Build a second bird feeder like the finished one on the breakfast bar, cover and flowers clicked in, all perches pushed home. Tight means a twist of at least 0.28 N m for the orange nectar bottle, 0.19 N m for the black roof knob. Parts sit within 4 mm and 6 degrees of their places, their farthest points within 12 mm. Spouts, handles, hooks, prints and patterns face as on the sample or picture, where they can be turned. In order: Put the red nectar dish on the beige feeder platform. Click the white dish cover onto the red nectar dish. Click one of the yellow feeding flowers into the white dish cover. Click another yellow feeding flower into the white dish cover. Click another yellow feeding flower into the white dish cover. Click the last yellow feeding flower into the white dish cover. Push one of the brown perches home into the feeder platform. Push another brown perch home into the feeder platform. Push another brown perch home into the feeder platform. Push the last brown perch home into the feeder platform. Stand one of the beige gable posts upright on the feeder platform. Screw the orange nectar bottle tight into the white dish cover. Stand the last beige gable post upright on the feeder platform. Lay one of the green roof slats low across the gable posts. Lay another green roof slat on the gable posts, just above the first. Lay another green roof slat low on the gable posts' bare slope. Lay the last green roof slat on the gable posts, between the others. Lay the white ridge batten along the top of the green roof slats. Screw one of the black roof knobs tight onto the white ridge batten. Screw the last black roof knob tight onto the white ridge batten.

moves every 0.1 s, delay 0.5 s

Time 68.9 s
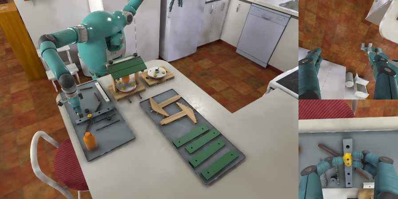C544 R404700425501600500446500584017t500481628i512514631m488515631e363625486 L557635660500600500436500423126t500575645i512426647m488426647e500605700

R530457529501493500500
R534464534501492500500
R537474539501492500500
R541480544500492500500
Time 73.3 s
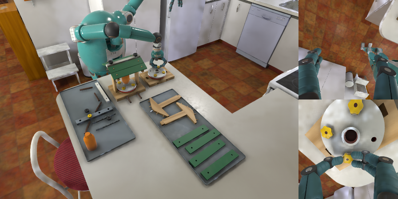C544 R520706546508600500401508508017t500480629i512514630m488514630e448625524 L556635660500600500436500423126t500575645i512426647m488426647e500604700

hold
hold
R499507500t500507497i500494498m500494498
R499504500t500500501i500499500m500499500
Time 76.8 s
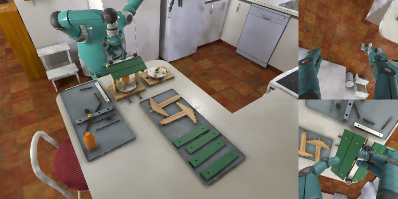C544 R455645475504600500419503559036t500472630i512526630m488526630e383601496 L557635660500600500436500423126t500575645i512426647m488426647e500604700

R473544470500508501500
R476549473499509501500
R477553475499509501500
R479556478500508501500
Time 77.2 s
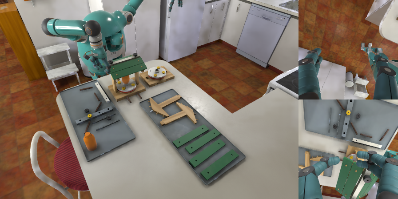C544 R437653456503600501427502568036t500472630i512526630m488526630e372607492 L556635660500600500436500423126t500575645i512426647m488426647e500604700

R481557479500508500500
R483555481500507500500e504516493
R485551484500506500500e506515494
R491537489500504500500e505512496
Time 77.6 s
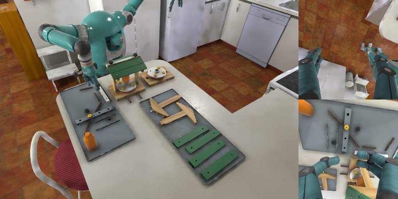C544 R425672442501600500436501577036t500472630i512526630m488526630e367614490 L557635660500600500436500423126t500575645i512426647m488426647e500604700

R495522495500502500500
R499511499
R500502500499501500500
hold
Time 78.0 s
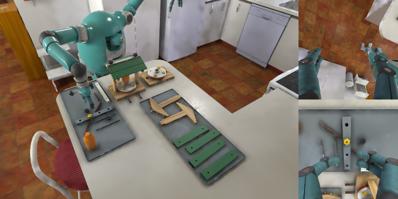C544 R416696433500600501445500584036t500472630i512526630m488526630e367622486 L557635660500600500436500423126t500575645i512426647m488426647e500605700

R500500500500500500500
hold
hold
R500504500
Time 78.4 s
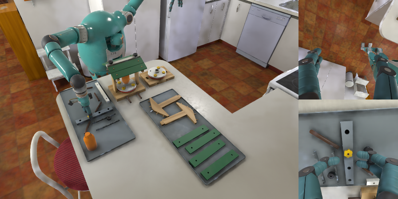C544 R413707430500600501449499586036t500472630i512526630m488526630e368626485 L557635660500600500436500423126t500575645i512426647m488426647e500604700

R500509500
R500515500
R500517500
R500513500
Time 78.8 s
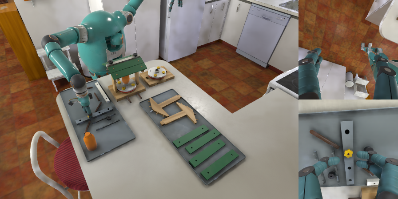C544 R414707430500600500449500586036t500472630i512526630m488526630e368626485 L557635660500600500436500423126t500575645i512426647m488426647e500604700

R500507500
hold
hold
hold
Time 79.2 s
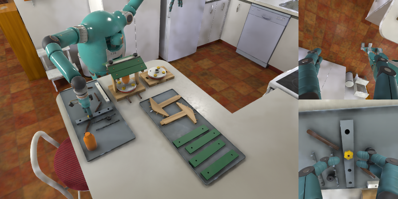C544 R414711430500600500449500586036t500472630i512526630m488526630e369628484 L557635660500600500436500423126t500575645i512426647m488426647e500604700

Rt500509499i500492500m500492500
Rt500513499i500488500m500488500
Rt500512500i500488500m500488500
Rt500498500i500500499m500500499
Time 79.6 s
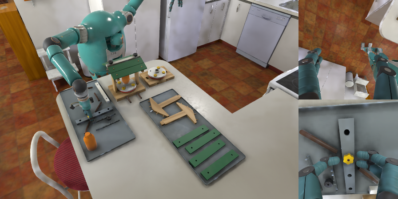C544 R414715430500600500449500586036t500472630i512526630m488526630e370629484 L557635660500600500436500423126t500575645i512426647m488426647e500604700

Rt500500498i500499498m500497498
Rt500506494i500495496m500493495
Rt500513493i500489495m500489495
Rt500511494m500489495
Rt500508497i500493498m500490497
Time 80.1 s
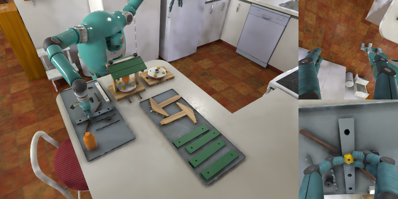C544 R414714430500600500449500586018t500482630i512516631m488518631e370629484 L557635660500600500436500423126t500575645i512426647m488426647e500604700

Rm500491497
Rm500491496
hold
hold
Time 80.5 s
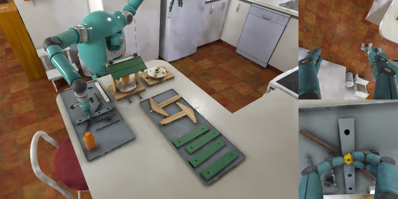C544 R414715430500600500449500586018t500482628i512516629m488517630e370629484 L557635660500600500436500423126t500575645i512426647m488426647e500604700

R501495500
R504488500499500500500
R515481500498500499500
R529479501498500499500
R544482501497499499500
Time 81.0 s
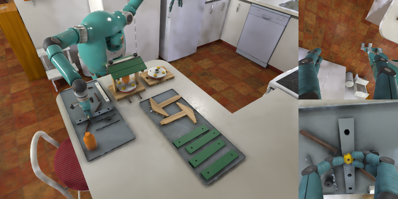C544 R414714430500600500449500586017t500482629i512515630m488517631e370629484 L557635660500600500436500423126t500575645i512426647m488426647e500604700

R554487502496497499500
R559490503495494498500e541497501
R557493504495489499500t500510495m500488494
R555494507495482500500
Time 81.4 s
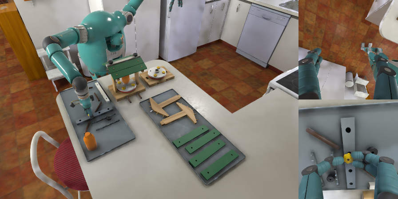C544 R416710430501600499449501586017t500482629i512514630m488517631e370627484 L556635660500600500436500423126t500575645i512426647m488426647e500604700

R552498509495475501500
R550497510495469502500
R548498512495465503500
R546500515496464504500
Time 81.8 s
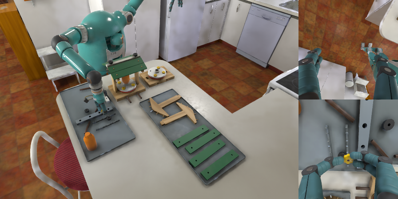C544 R438704431503600494445507583016t500482629i512511628m488517631e384626484 L557635660500600500436500423126t500575645i512426647m488426647e500604700

R546500518496465504500
R546500521496469503500
R546500525497475502500i500497500
R547500531498482502500
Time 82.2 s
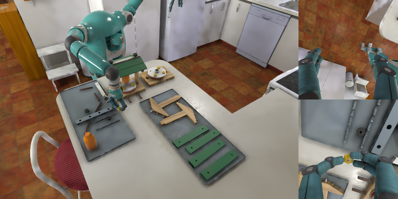C544 R461702434504599488420511559016t500482630i512511628m488517631e401628486 L557635660500600500436500423126t500575645i512426647m488426647e499604700

R547499537499486502500
R546498543499485502500
R543496547499483502500
R537494550500478503500
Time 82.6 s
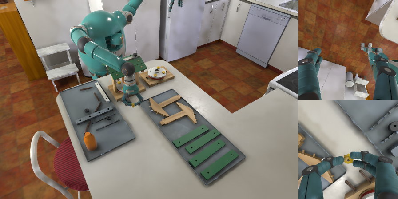C544 R481701441506599485401508512016t500482630i512511628m488517631e416632491 L557635660500600500436500423126t500575645i512426647m488426647e499604700

R533492553501472504500t500509495i500498500e525495525
R526492555501469505500
R520492557501468505500
R510493558501472505500i500499500
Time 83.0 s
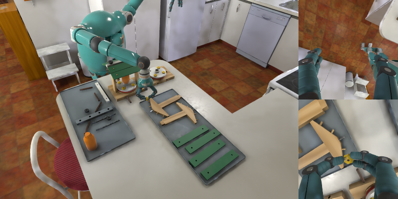C544 R501701457507599484401505486016t500482630i512511629m488517631e431636500 L557635660500600500436500423126t500575645i512426647m488426647e499604700

R501497558502477504500
R491499558503481503500
R485501558504485503500
R480502559504489503500t500511494i500497499m500487492
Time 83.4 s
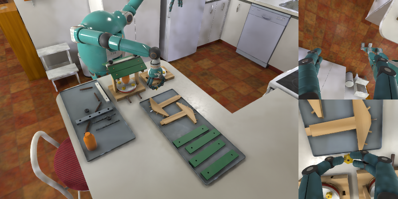C544 R515698479506599488414499450016t500482630i512511629m488517631e441634510 L557635660500600500436500423126t500575645i512426647m488426647e500604700

R477504558504491503500t500512494i500496499m500486492
R478506553504492503500t500511494i500497499
R481509544504493502500t500512493e499492503
R488510528503496501500
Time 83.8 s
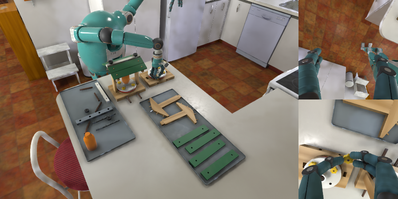C544 R517697505504600492438496422016t500482630i512511629m488517631e441627513 L557635660500600500436500423126t500575645i512426647m488426647e500604700

R494509514502498501500t500508495i500500501m500488493
R498505504m500489494
hold
hold
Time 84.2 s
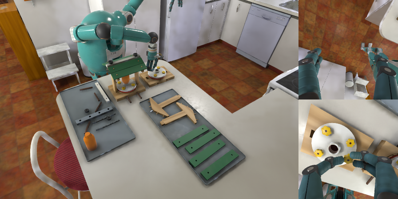C544 R508698529501600497450498413015t500482630i512511629m488517631e438621512 L556635660500600500436500423126t500575645i512426647m488426647e500604700

hold
hold
R502502498503500501500
R504504497506500502500
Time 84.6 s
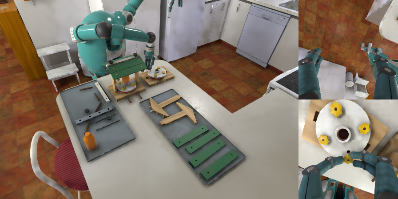C544 R505702537500600499454500411015t500482630i512512630m488517631e438620513 L557635660500600500436500423126t500575645i512426647m488426647e500604700

R504506497507500502500
R503507498506500502500
R502509498
R501510500
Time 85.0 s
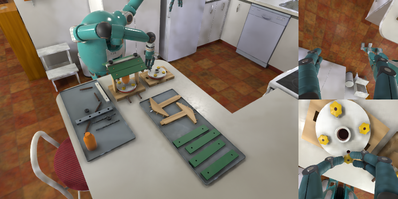C544 R505701537500600500454500411016t500482630i512512630m488517631e438620513 L557635660500600500436500423126t500575645i512426647m488426647e500604700

R500511500
R500513500t500509495i500498499m500487493
R499513500t500511495i500496498m500486493
R500511500t500513493i500494497m500484492
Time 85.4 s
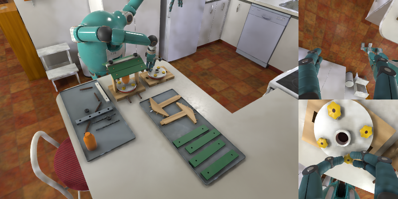C544 R506704536497600509454507411016t500482630i512512630m488517631e439625511 L557635660500600500436500423126t500575645i512426647m488426647e500604700

Rt500514493i500494497
R500510500t500514492i500492495m500486495
hold
hold
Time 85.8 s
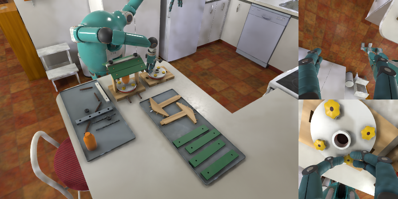C544 R506707536497600509454507412016t500482629i512512630m488518630e440627511 L556635660500600500436500423126t500575645i512426647m488426647e500604700

R499507499t500507497i500495498m500492498
R499504499t500500501i500500501m500499500
R500502500t500498500i500502500m500501500
R500500500t500497500i500503500m500503500
R500499500t500495500i500505500m500504500
R500497500500500500500t500495500i500509500m500506500
R500493499i500508501m500503501
